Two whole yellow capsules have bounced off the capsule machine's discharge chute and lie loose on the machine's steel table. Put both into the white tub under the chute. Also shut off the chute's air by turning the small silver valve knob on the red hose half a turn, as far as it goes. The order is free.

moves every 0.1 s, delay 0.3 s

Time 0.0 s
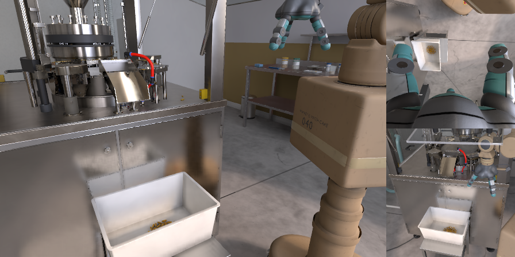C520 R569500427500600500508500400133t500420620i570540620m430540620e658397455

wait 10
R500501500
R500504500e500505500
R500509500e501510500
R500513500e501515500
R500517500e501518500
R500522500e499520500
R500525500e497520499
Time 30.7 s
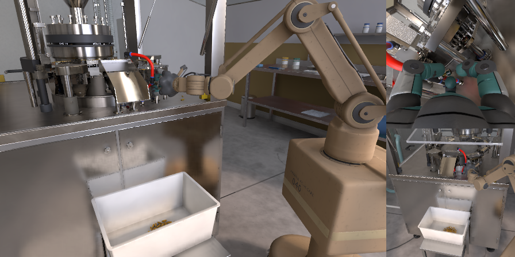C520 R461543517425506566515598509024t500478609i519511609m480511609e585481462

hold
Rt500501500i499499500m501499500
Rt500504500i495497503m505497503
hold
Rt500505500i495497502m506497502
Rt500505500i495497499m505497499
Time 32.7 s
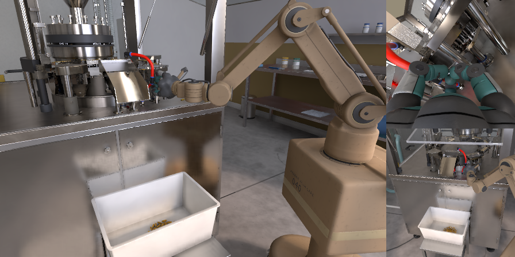C520 R461543517427498568510598514005t500485608i508505609m488507611e582483462

R500498501489494490500
R500498501488494490500t500506495
R500498501489495489500t500507495i490494489m512493487
R500498501490495488500t500507494i489494486m514492484
R500498501490495487500t500508493i488493485m515491482
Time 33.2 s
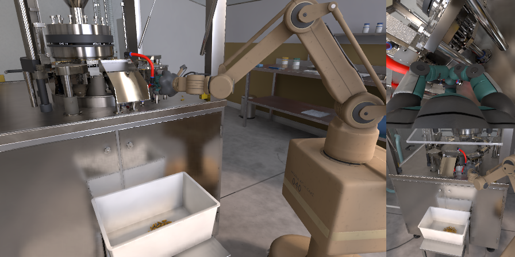C520 R461543517424512563519598504004t500486608i507504608m488507611e587479462

R499498501489496487500
R499498501490496487500
R499498501491496486500
R499498501491496486500
R499498501491496487500
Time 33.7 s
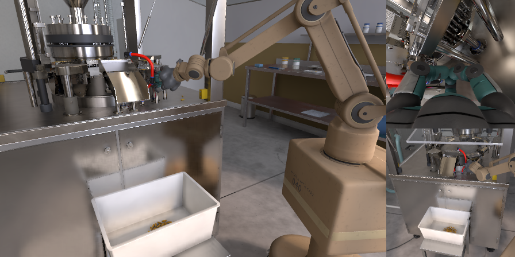C520 R461543517424540551540591488003t500486607i507504608m488507611e594475463

R499499501494498491500
hold
hold
Rt500507494i491495489m512493487
Rt500502498i497498496m505497496
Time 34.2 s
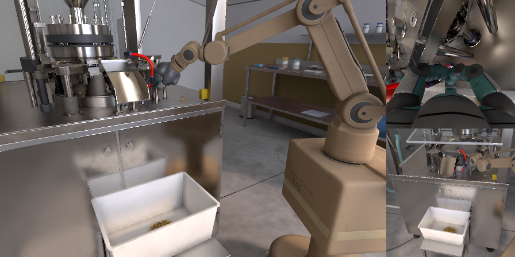C520 R461542517432563539560577480003t500486608i507504608m488507611e595474464

Rt500499500i500500501m501500500
Rm499500500
Rt500499500i501500500
R498500501t500498500i501500500
Rt500496501i502501501m498501500
Rt500491501i507504503m493504497
Rt500492501i513507501m491505496
Rt500495501i516509501m491505496
R500500500t500499501i508505499m497502500
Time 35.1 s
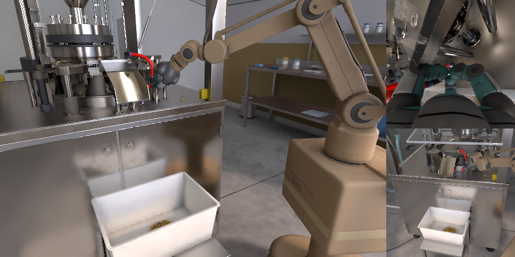C520 R461542517433563539561577479007t500484607i508505609m486508612e595475464

Rt500501501i503502500m501500502
Rm502499502
Ri499499500
hold
R501499500
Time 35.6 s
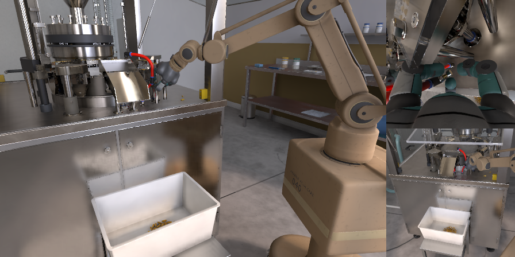C520 R461542517433563539560577479028t500477609i521512610m478513608e594475464

R502498499
hold
hold
hold
R504499499
R508498498
